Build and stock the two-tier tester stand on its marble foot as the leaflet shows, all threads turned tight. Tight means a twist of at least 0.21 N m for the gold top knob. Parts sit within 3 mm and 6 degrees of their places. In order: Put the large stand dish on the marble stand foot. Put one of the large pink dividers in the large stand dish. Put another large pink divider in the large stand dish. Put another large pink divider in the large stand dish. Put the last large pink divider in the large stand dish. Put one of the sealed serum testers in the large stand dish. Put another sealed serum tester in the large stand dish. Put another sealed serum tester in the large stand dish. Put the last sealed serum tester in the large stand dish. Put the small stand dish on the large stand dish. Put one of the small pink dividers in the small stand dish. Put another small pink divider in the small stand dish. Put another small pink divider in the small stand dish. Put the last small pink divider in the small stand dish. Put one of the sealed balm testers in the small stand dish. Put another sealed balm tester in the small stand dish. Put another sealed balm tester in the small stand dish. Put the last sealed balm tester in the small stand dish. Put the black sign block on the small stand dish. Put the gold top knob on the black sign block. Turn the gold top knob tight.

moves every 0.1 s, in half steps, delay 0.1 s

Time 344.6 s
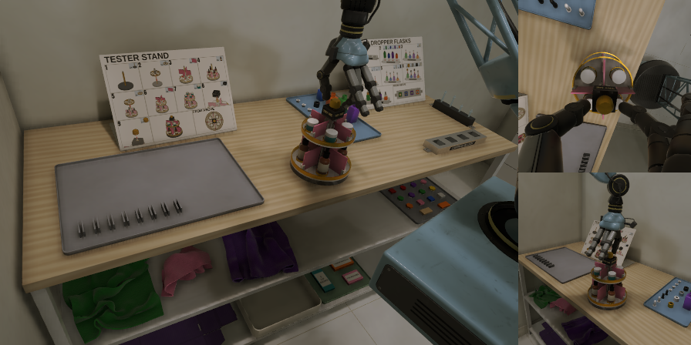C537 R565606494501600495563495423048t500463676i530624657m500535678r470622660e546474402

R502454500
R506434485
R511424464
R520428437e530446427
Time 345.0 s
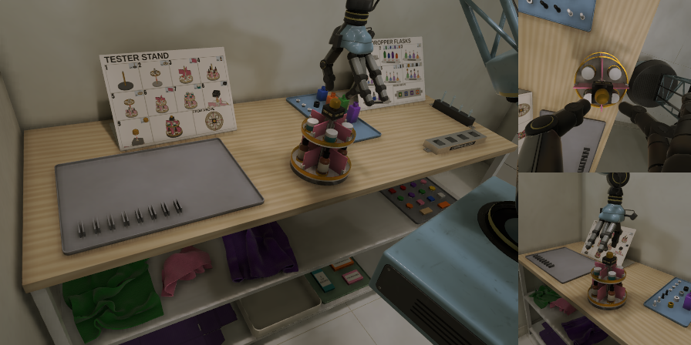C537 R566596492501600495563495423048t500463676i530624657m500535678r470622660e548470398

R529438415
R530450411
R527458420
R522470438
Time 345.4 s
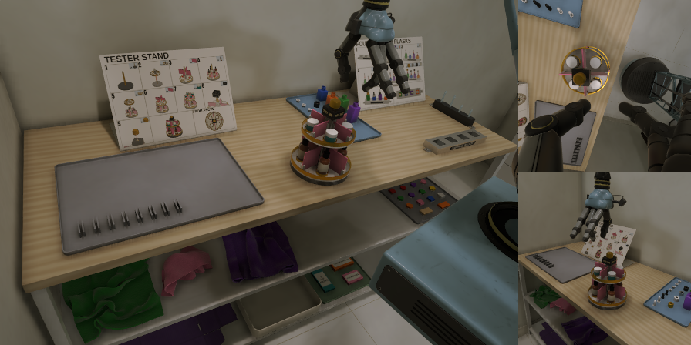C537 R571583476501600496563496423048t500463676i530624657m500535678r470622660e557458381

R512480458
R505490479
R501496494
hold
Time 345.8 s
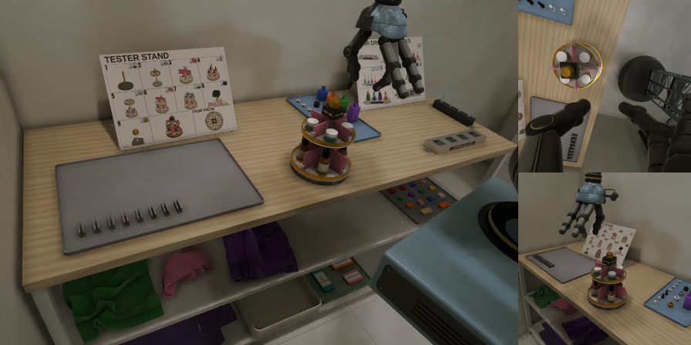C537 R574580468501600495563496423048t500463676i530624657m500535678r470622660e564452372

hold
hold
hold
hold
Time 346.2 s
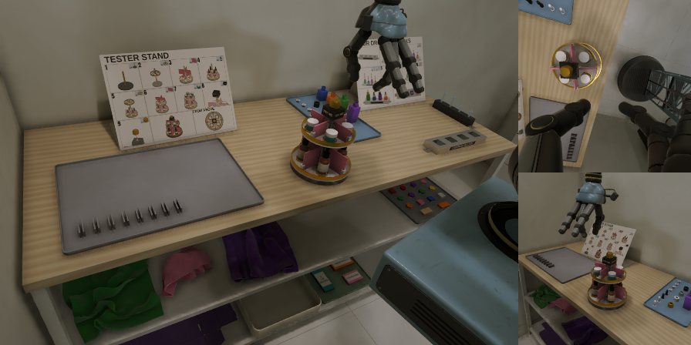C537 R574579468501600495563495423048t500463676i530624657m500535678r470622660e564452372

hold
hold
hold
hold
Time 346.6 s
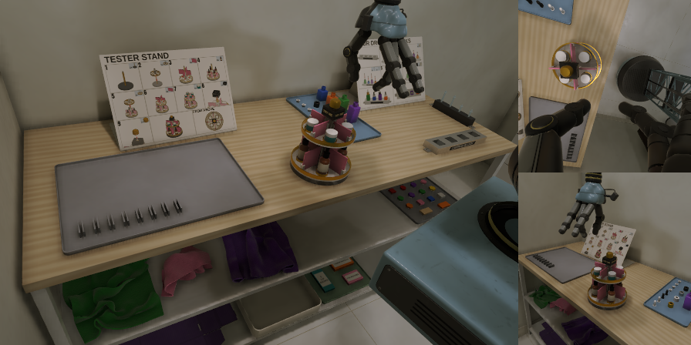C537 R574580468501600495563495423048t500463676i530624657m500535678r470622660e564452372

done
